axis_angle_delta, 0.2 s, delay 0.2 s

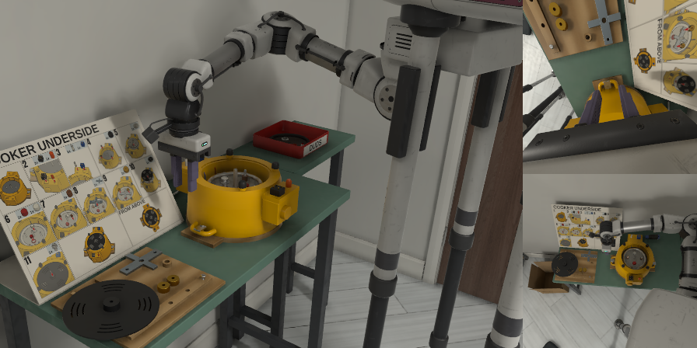R 492 416 915, 0 0 -100, 96 27 0, 32. Base. Camera -462 1044 1447, 68 -61 -41, -65 -76 4

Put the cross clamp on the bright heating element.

position: -1.3 8.9 -5.5; rotation: 0.90 -0.44 -0.02 0.7
base: 0.0 0.0 0.0
